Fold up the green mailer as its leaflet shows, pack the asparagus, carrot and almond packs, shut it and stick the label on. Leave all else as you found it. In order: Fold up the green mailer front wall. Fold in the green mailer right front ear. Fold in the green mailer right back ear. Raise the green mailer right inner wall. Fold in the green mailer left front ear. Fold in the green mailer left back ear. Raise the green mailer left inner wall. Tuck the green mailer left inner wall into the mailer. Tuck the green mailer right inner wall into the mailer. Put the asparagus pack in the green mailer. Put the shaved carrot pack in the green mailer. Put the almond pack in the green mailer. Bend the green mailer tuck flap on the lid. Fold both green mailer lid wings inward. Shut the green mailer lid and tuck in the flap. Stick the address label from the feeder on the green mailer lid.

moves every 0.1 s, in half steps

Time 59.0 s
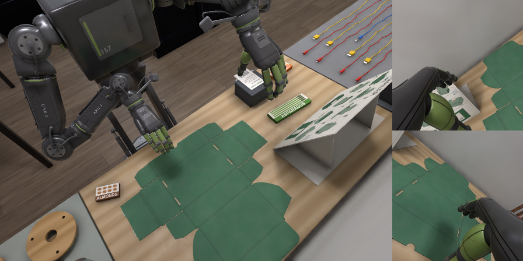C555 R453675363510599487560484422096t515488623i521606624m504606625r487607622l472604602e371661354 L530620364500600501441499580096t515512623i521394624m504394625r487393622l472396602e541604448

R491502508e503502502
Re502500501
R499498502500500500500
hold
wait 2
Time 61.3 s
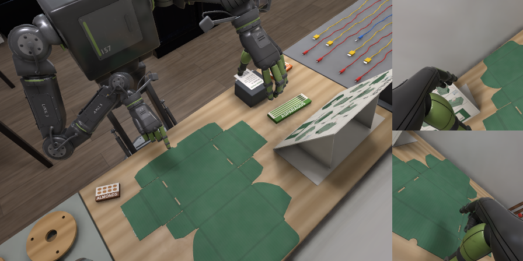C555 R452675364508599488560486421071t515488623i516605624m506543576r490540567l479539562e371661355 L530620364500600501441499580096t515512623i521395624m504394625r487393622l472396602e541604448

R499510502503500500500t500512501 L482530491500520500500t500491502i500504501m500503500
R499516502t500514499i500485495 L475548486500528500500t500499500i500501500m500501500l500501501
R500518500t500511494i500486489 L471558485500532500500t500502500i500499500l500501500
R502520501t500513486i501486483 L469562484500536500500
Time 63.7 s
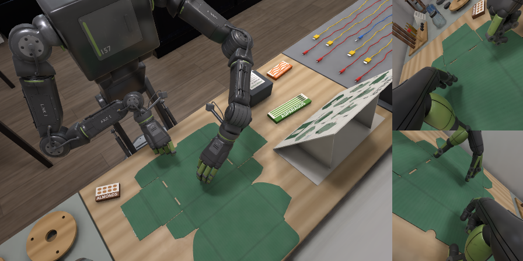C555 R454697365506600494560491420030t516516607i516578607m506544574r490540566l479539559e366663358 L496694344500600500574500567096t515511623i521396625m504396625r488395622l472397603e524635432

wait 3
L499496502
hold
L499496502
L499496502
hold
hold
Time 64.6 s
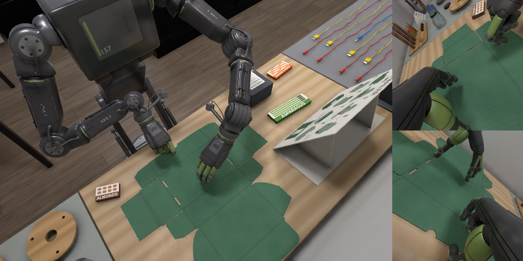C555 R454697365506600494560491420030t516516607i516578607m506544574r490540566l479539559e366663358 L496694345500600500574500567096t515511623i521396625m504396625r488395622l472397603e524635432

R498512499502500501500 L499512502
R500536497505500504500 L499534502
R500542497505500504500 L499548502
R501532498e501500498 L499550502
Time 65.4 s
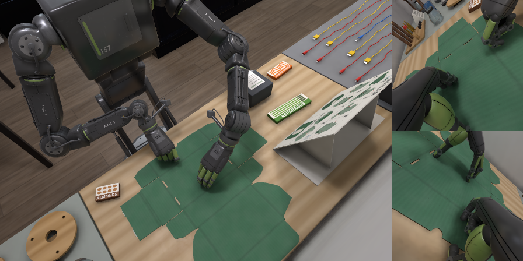C555 R456706363504600496560495420030t516516607i516577607m506544574r490540566l479539559e367663358 L496703344499600498574502567096t515511623i521396625m504397624r488395622l472397603e521639431

R501498496492502494500 Lm499498501
R500496497481502485500 Lm499497501
R498492499473500479500 Lt500498501
R497490500470500477500 Lm499497502
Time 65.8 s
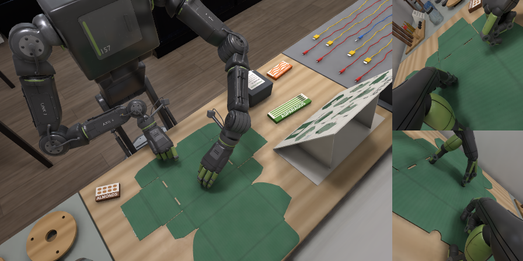C555 R456704362512598485559480422031t516515607i516578608m506544574r490540566l479539559e364664360 L496703344499600498574502567096t515511623i521396625m504397625r488395622l472397603e521639431

R497488500470500477500e483502512
R497486500470500477500e487502510 Lm499496502
R497484500470502477500e489502512 L500518503t500498501
R497482500470502477500
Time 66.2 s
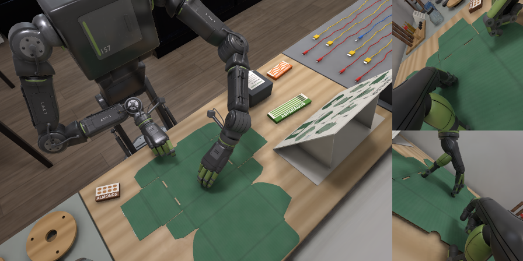C555 R456701362528589463553454429031t516515607i516578608m506544574r490540566l479539559e361664363 L496703344499600497574503567096t515511624i521396625m504397626r488395622l472397603e521639431

R500476497476500482500t500502499 Lm498495500
R502470494486500489500
R507464488497500498500
R512458481506500505500t500499500
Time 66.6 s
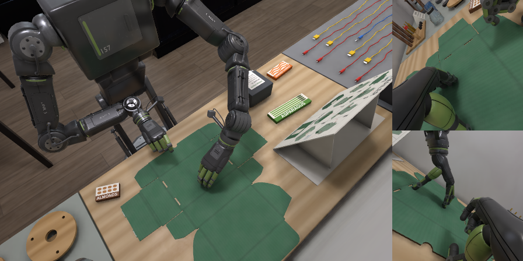C555 R457695361535581454549442435029t516517607i516578608m506544574r490540566l479539559e360664363 L496703344499600497574503567096t515510624i521396625m504396626r488395622l472397603e521639431

R519458472513500510500 Lm498495500
R525460464518500513500
R530466460516500512500e533490467
R533474457511500508500e534488465
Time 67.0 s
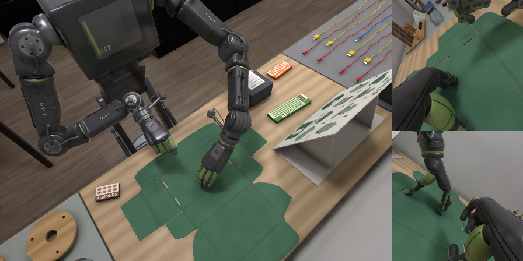C555 R462686354528589463553454429030t516516607i516578608m506544574r490540566l479539559e365662358 L496703344499600498574502567096t515510624i521396625m504396626r488395622l472397603e521639431

R534486455506500505500 Lt501499500
R533500453505500504500
R524512448508500503500 Lm498494499
R508522443509500504500
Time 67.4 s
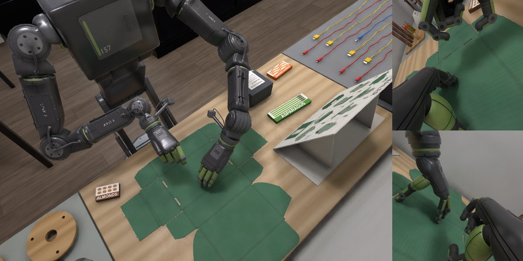C555 R469686344524592468555460426030t516516607i516578608m506544574r490540566l479539559e370660353 L496703344499600498575502567096t515511623i521396625m504396625r488395622l472397603e521639431

R488522440508500506500
R472514444508500506500e467474467 Lt500498501m498496500
R479516451506500505500e477476470 Lt500497501m498496501
R503522460506500505500
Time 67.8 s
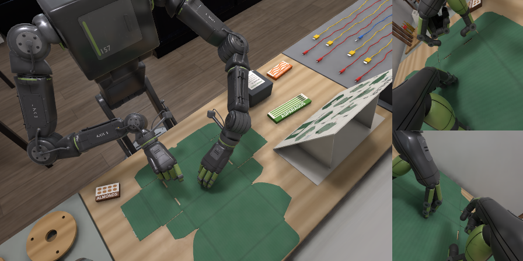C555 R465691332520594473556467424030t516516607i516578608m506544574r490540566l479539559e366655347 L496703344499600498575502567096t515511623i521396625m504395624r488395622l472397603e521639431

R514520475505500504500 Lt500497500m498496501
hold
R501500498 Lm498497501
Lt500496501
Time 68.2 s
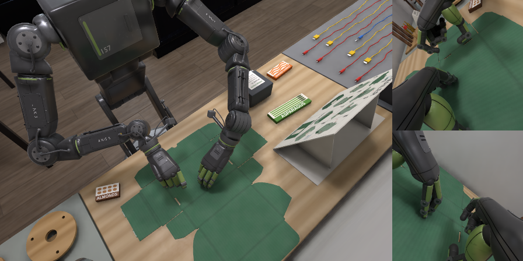C555 R467693329519595475557469424030t516516607i516578608m506544574r490540566l479539559e368655346 L496703344499600498575502567096t515511623i521396625m504394625r488395622l472397603e521639431

Lt500496501
Lt500495501
Lt500495501m499498501
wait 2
Lm499499501
R487490510
R469474524 Lm498500501
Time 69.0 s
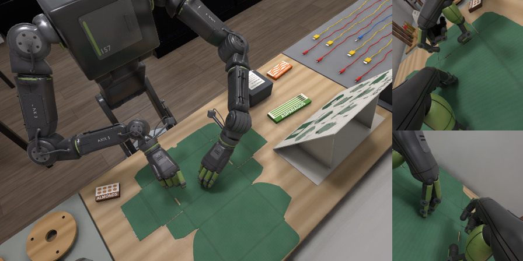C555 R466693330519595475557469424030t516516607i516578608m506544574r490540566l479539559e367655346 L496703344499600498574502567096t516510623i521396625m504394625r488395622l472397603e521639431

R458470539
R456480552
R453474545505500504500 Lt499496500m498501501
R454452521511500508500e478482483
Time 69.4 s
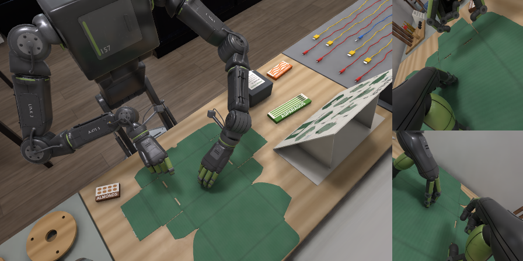C555 R456687340518595477557470423030t516516607i516578608m506544574r490540566l479539559e359655348 L496703344499600498575502567096t515510623i521396625m504394625r488395622l472397603e521639431

R460442497514498511500e485470466
R468444483514498511500e492466464 Lt500496501m499502501
R479460484511500508500e498478476
R493480492
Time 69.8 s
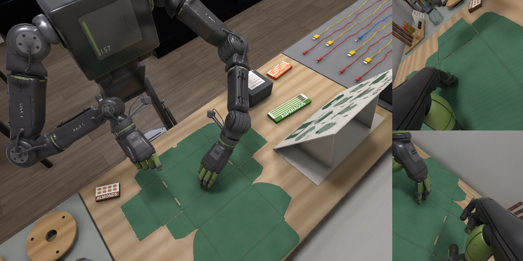C555 R449676339512598486559482421030t516516607i516578608m506544574r490540566l479539559e357649342 L496703344499600498575502567096t515510623i521396625m504395625r488395622l472397603e521639431

hold
hold
hold
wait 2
R502502497
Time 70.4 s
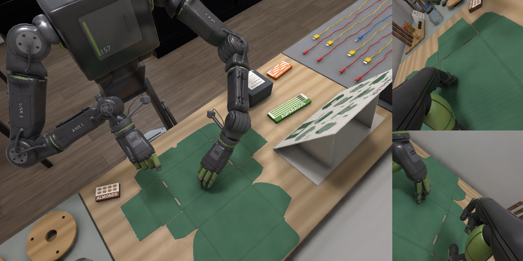C555 R449675338511598486559482421030t516516607i516578608m506544574r490540566l479539559e357649342 L496703344499600498575502567096t515510623i521396625m504396625r488395622l472397603e521639431

hold
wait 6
Lm499500502
hold
Lm500500502
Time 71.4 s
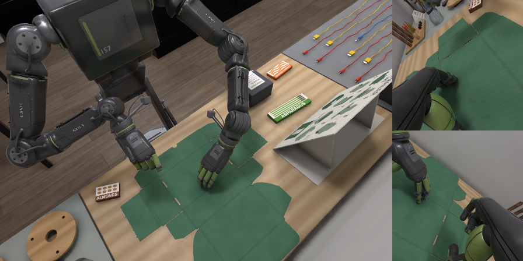C555 R449675338511598486559482421030t516516607i516578608m506544574r490540566l479539559e357649342 L496703344499600498574502567096t515510623i521396625m504395626r488395622l472397603e521639431

hold
hold
R504518521502500501500 L500496507m499500501
R509538544505500504500 L500474507
R514548561505500504500 L498456503t500500501m500502500
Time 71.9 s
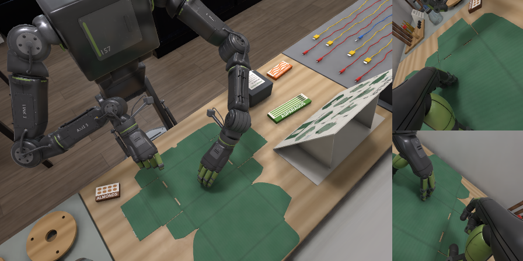C555 R450680342510599488559485421030t516516607i516578608m506544574r490540566l479539559e359652344 L496701345500600499575501567096t515506624i521396625m503395627r488395622l472397603e522638432

R514552571505500504500 L499450502t500504500m500501499
R513556572505500504500 L499468504m501500499
R514556568505500504500e524528538
R513548560505500504500e523522533
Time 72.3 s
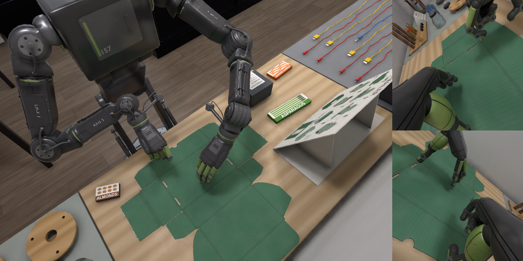C555 R453693358507599492560490420030t516516607i516578608m506544574r490540566l479539559e364660353 L496694345500600500574500567096t515510624i521396625m504396626r488395622l472397603e524636432

R511538546503500502500e518518526
R505520526
hold
hold
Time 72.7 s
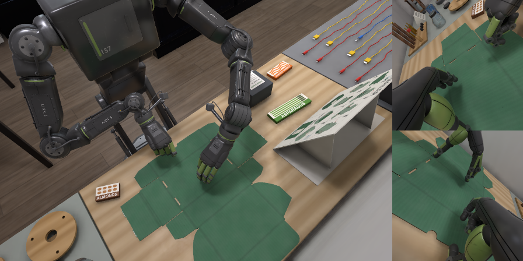C555 R455698364506600493560491420030t516516607i516578608m506544574r490540566l479539559e367663357 L496694345500600500574500567096t515510624i521396625m504396626r488395622l472397603e524636432

hold
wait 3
R496498502
hold
R499498502
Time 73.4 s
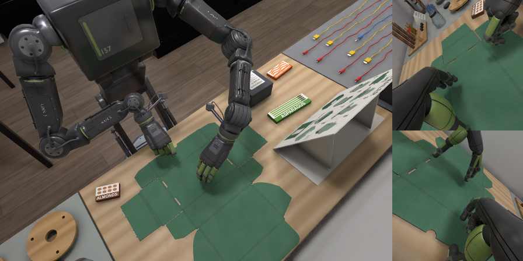C555 R455698364506600493560491420030t516516607i516578608m506544574r490540566l479539559e366662357 L496694345500600500574500567096t515510624i521396625m504396626r488395622l472397603e524636432

hold
hold
R500520500503500502500 L499520502
R501540498506500505500 L497540500
R501540498 L497548500
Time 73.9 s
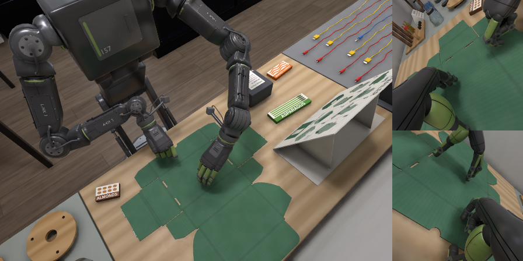C555 R455703364503600496560495420030t516516607i516578608m506544574r490540566l479539559e366663358 L496700345500600500574500567096t515510624i521396625m504396626r488395622l472397603e523638432

R502526497 L500544500
R506512492 L499526502
R510504487
Lm498498500
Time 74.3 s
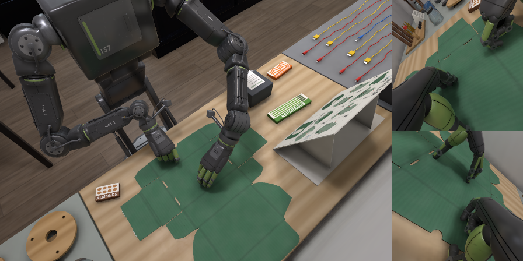C555 R456706362504600496560495420030t516516607i516577607m506544574r490540566l479539559e367663358 L496703344499600498574502567096t515511623i521396625m505397625r488395622l472397603e521640431

R502502494498500499500 L500518503m498498501
R501500496487500490500
R498496496475500483500t500501500 Lm498497501
R498492496470500480500e483502510 Lm498496501
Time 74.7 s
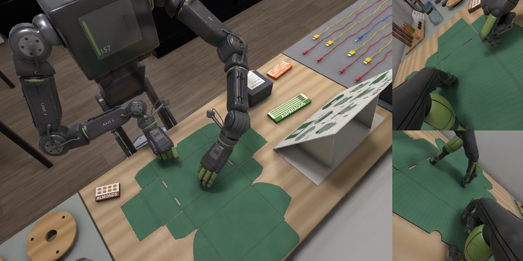C555 R457704362512598485559480422031t516515607i516578608m506544574r490540566l479539559e365663359 L496703344499600498575502567096t515511623i521396625m505397625r488395622l472397603e521640431

R500492497471502478500e483500510 L502518504m498496501
R498488499470502477500e483502512 Lm498496501
R498486499470500477500
R497484500470500477500t500502499 Lt501499500
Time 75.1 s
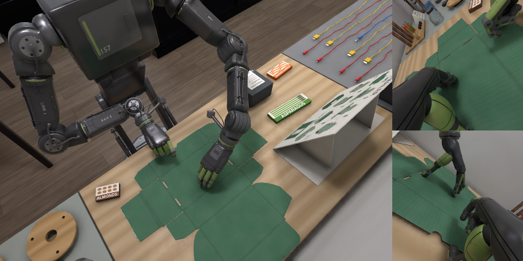C555 R456701362527589464554455429031t516515608i516578608m506544574r490540566l479539559e362664362 L496703344499600498574502567096t514511623i521396625m504396625r488395622l472397603e521640431

R498480499471500478500 Lm498496501
R501474496479500484500
R504468491489500492500 Lt502499501m499497501
R508462486503500500500t500499500
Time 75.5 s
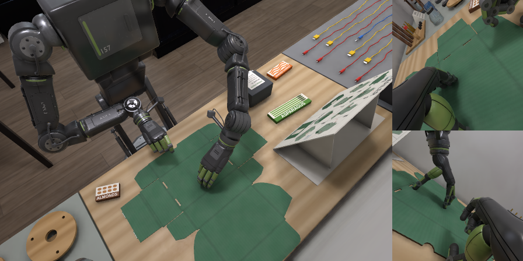C555 R457695361535581454549442435029t516517607i516578608m506544574r490540566l479539559e360664363 L496703344499600498575502567096t515511623i521396625m504396625r488395622l472397603e521640431

R514456478510500507500t500499500
R522458471514500511500e525492471
R527462465518500513500
R530468457514500511500
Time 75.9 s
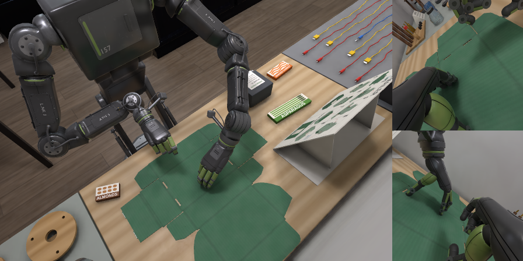C555 R462687354528589463553454429030t516516607i516578608m506544574r490540566l479539559e365662358 L496703344499600497575502567096t515511624i521396625m504396625r488395622l472397603e521640431

R534478455510500507500
R534492455506500505500
R531506453505500504500e521488476 Lm499497500
R517518448505500504500e506484472
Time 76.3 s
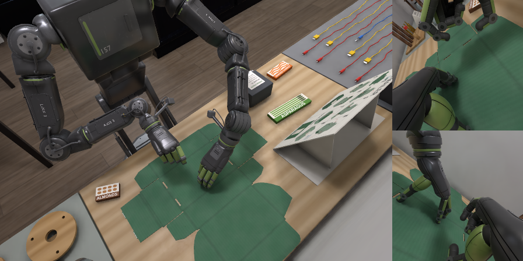C555 R469686344524591468555460427030t516516607i516578608m506544574r490540566l479539559e371660353 L496703344499600498575502567096t515510624i521396625m504395625r488395622l472397603e521640431

R499524442508500506500 Lt501499500
R482520441509500504500
R471512445508500503500
R488516456506500505500 Lm499497501
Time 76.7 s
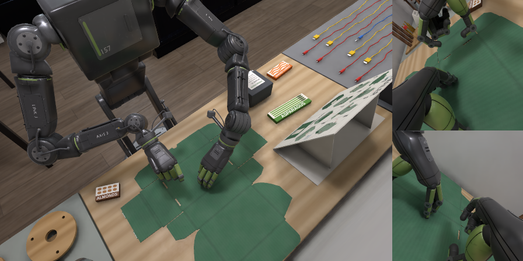C555 R465691332521594473556466425030t516516607i516578608m506544574r490540566l479539559e366656347 L496703344499600498575502567096t515511623i521396625m504395625r488395622l472397603e521640431

R510522467506500505500 Lt501498500
R513516482 Lt501497500
Lt501495501
hold
hold
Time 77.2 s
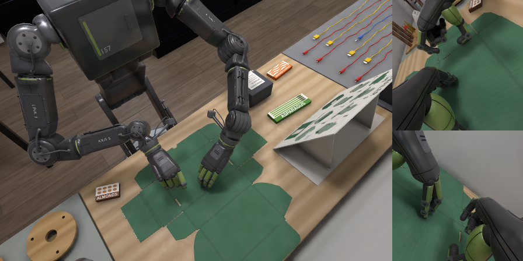C555 R467693329519595476557469424030t516516607i516578608m506544574r490540566l479539559e368655346 L496703344499600498574502567096t515510623i521396625m504395625r488395622l472397603e521640431

Lm498498501
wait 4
R496498502 Lm498499501
R482484514
R464470531e475492496
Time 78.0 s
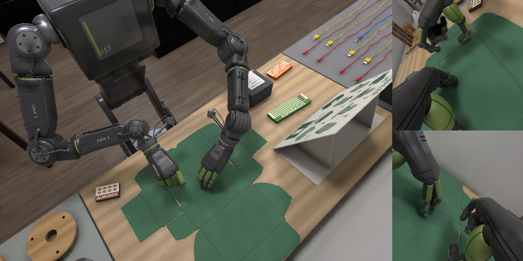C555 R466692330519595476557469424030t516516607i516578608m506544574r490540566l479539559e366655346 L496703344499600498575502567096t515510623i521396625m504395625r488395622l472397603e521640431

R455472546 Lt500496501
R453480552502500501500
R455466536508500506500
R457446510512500511500
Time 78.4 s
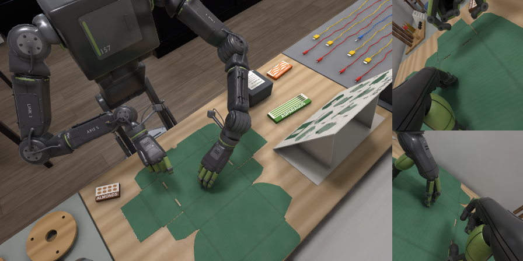C555 R455686340518596478557472423030t516516607i516578608m506544574r490540566l479539559e359654347 L496703344499600498575502567096t515510623i521396625m504395625r488395622l472397603e521640431

R464440491514498511500
R473448482514498511500
R485470486e500478477 Lm499500501
R495490496503500502500
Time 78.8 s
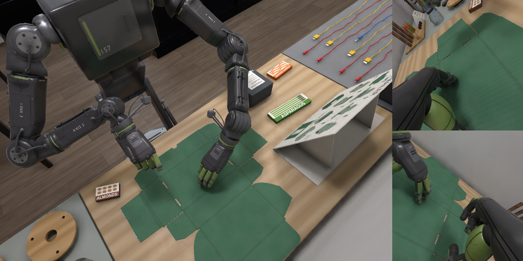C555 R449675338511598486560482422030t516516607i516578608m506544574r490540566l479539559e357649341 L496703344499600498575502567096t515510623i521396625m504395625r488395622l472397603e521640431

R498498499
hold
hold
Lm499500500
R501500498
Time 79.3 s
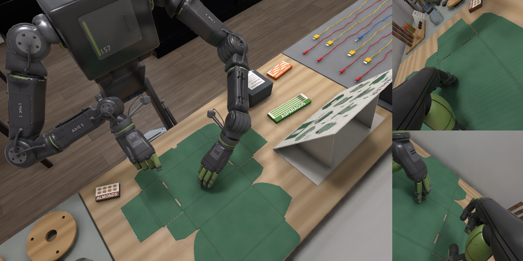C555 R449675338511599487559483421030t516516607i516578608m506544574r490540566l479539559e357649341 L496703344499600498574502567096t515510623i521396625m504395625r488395622l472397603e521640431

R502502497
Lm499500501
hold
hold
R505520526502500501500
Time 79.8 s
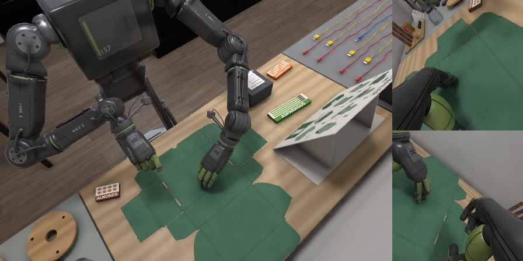C555 R449676338511599487559483421030t516516607i516578608m506544574r490540566l479539559e357649341 L496703344499600498575502567096t515510623i521396625m504395625r488395622l472397603e521640431

R511542556505500504500
R514556571506500505500 Lm499500502
R516562578506500505500
R515566579506500505500e529538545
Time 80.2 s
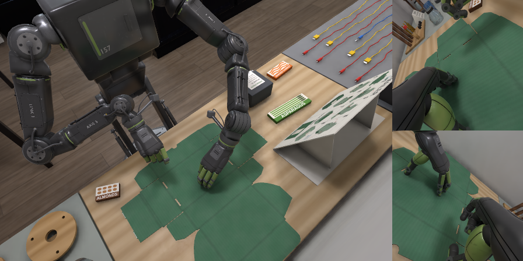C555 R452687353508599491560488421030t516516607i516578608m506544574r490540566l479539559e363657350 L496703344499600498575502567096t515510623i521396625m504395625r488395622l472397603e521640431

R514566571506500505500e525530539 Lm499501502
R512566544506500505500
R508564516506498505500
R504550501 Lm499501501
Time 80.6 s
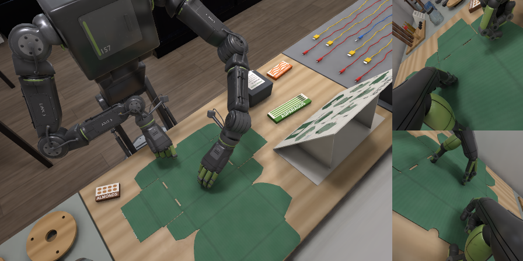C555 R455702363504600495561494421030t516516607i516578608m506544574r490540566l479539559e366662356 L496703344499600497574502567096t515510623i521396625m504395626r488395622l472397603e521640431

R501532496502500501500
R500516497
hold
Lt501496501
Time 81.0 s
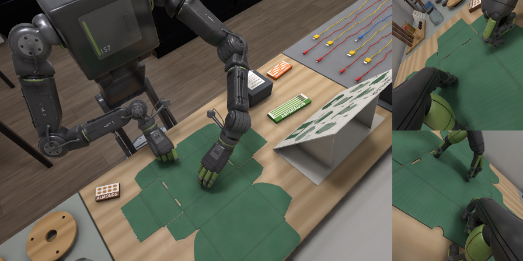C555 R455706363504600496561494421030t516516607i516578607m506544574r490540566l479539559e366662357 L496703344499600497574502567096t515510623i521396625m504395625r488395622l472397603e521640431

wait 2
R501504496
R504502495
R506500492 Lt502496501
R506500489
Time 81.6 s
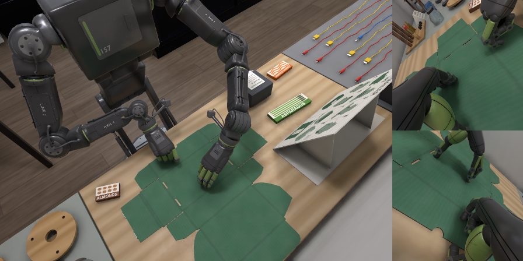C555 R456706362503600496561495421029t516516607i516577607m506544574r490540566l479539559e367662357 L496703344499600497574502567096t515510623i521396625m504395625r488395622l472397603e521640431

R504502491
R501500496498500499500i499502501
R500498497487500490500 Lm500502500
R500494497476500482500e482502507
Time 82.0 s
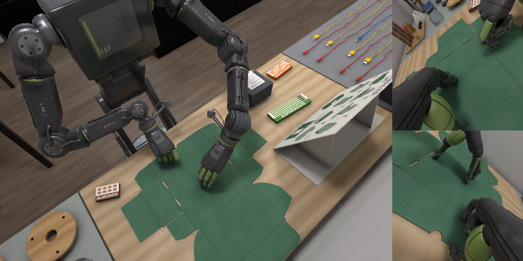C555 R457705361506599492561490421031t516515607i516579608m506544574r490540566l479539559e366662357 L496703344499600498575502567096t515510623i521396625m504395625r488395622l472397603e521640431

R498490499471500478500
R498488499471502478500i500499500
R498488499471502475500t500501500
R498484499471500475500 Lm499502502
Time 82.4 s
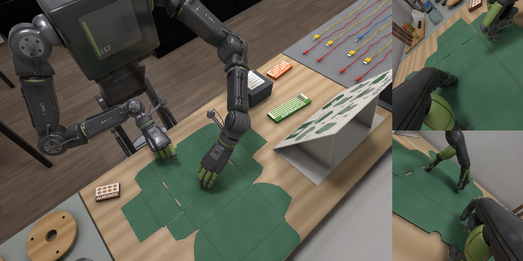C555 R457703361522593472556464426032t516515607i516578608m506544574r490540566l479539559e362663361 L496703344500600498574502567096t515510623i521396625m504395624r488395622l472397603e521640431

R498482499470500477500e488502509
R498482499471500478500t500502499i500500499e495502506
R501486498481500486500
Rt500503499 Lm500502502
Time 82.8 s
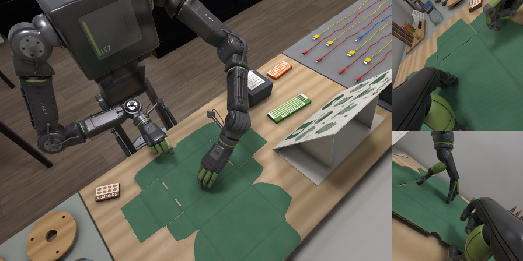C555 R456699362534583455551444435031t516515608i516578607m506544574r490540566l479539559e360664362 L496703344500600498574502567096t515510623i521396625m503395625r488395622l472397603e521640431

hold
Rt501503498 Lm501503502
R502494494
R502486494493500492500t501503498
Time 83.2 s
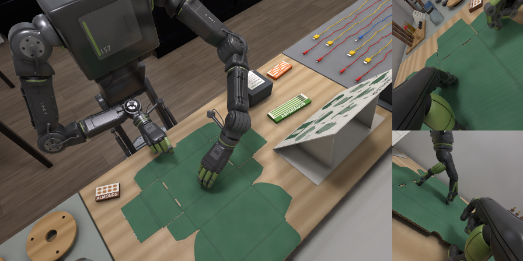C555 R456699362535582455551443435030t516516607i516578607m506544574r490540566l479539559e360664363 L496703344499600497574502567096t515510623i521396625m504395625r488395622l472397603e521640431

R503476492487500488500
R507466488489500492500
R512460481
R521458473509502504500
